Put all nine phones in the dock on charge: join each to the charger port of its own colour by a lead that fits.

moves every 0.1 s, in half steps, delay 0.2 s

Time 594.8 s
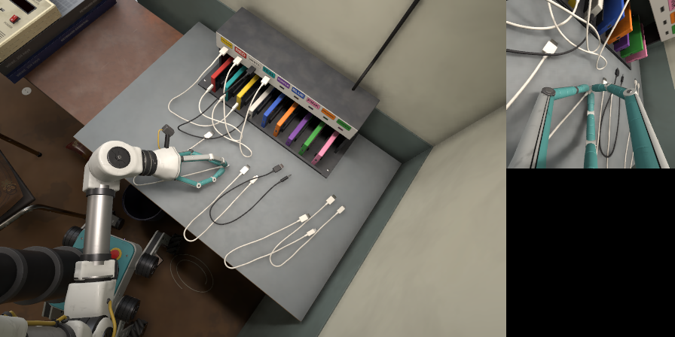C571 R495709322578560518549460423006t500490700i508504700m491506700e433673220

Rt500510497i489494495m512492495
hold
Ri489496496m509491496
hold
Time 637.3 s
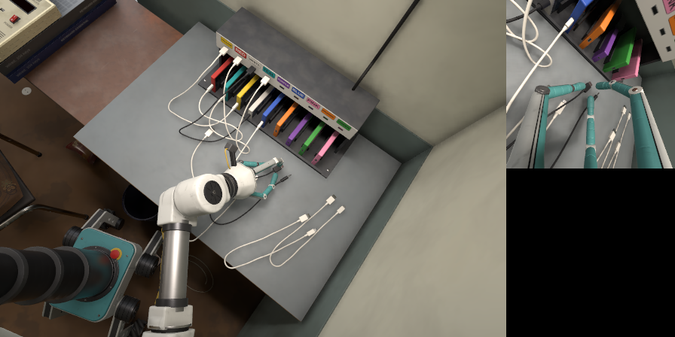C571 R533705320562566541575464445025t500481700i516509700m484509699e471656203

R498512501i496497500
R498504499t500501500i499500500m500500501
Rt500503498i495498498m505496498
Ri495497498
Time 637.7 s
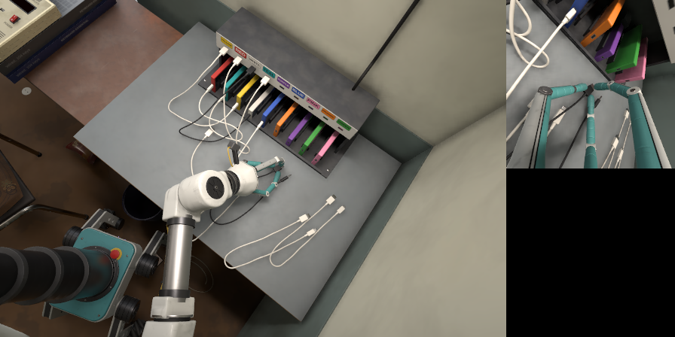C571 R534708322564566541574462445016t500486700i512507700m486509700e470657204

Rt500505499i495497498m506494498
hold
hold
R499490496500502500500
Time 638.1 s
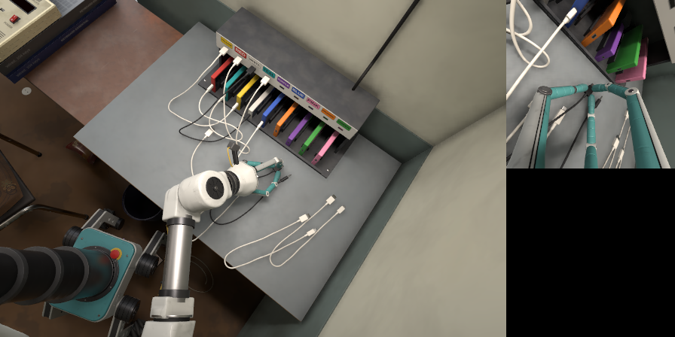C571 R534708322563566541574462445011t500488699i507504697m488509699e470657204

R501480489500506500500
R503468476500510500500t500503499m504494498
R505464459500512500500
R507468446500514500500e497486468
R509478437500516500500e493486462
